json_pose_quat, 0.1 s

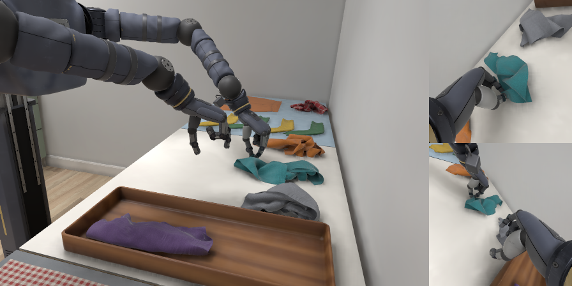R 581 -45 128, 12 7 -99, 84 53 14, 40, tips 15 9 124, 15 84 125, 6 44 74, -10 40 66, -21 39 60. L 657 167 36, 0 0 -100, -97 22 0, 0, tips 16 -40 123, 17 -55 124, 7 -45 63, -10 -43 56, -22 -42 51. Base. Camera 781 -744 401, -25 91 -34, 96 28 4
{"right": {"position": [0.581, -0.045, 0.128], "rotation": [0.034, 0.483, 0.873, 0.060], "gripper": 0.040, "thumb": [0.015, 0.009, 0.124], "index": [0.015, 0.084, 0.125], "middle": [0.006, 0.044, 0.074], "ring": [-0.010, 0.040, 0.066], "little": [-0.021, 0.039, 0.060]}, "left": {"position": [0.657, 0.167, 0.036], "rotation": [0.000, 0.623, -0.782, 0.000], "gripper": 0.000, "thumb": [0.016, -0.040, 0.123], "index": [0.017, -0.055, 0.124], "middle": [0.007, -0.045, 0.063], "ring": [-0.010, -0.043, 0.056], "little": [-0.022, -0.042, 0.051]}, "base": [0.000, 0.000, 0.000]}

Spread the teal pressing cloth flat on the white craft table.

{"right": {"thumb": [0.015, 0.010, 0.124], "index": [0.015, 0.085, 0.125], "ring": [-0.010, 0.040, 0.067]}, "left": {"position": [0.633, 0.176, 0.039], "rotation": [0.010, 0.629, -0.778, 0.009], "thumb": [0.017, -0.052, 0.119], "index": [0.019, -0.042, 0.119], "ring": [-0.011, -0.044, 0.056]}, "base": [0.000, 0.000, 0.001]}
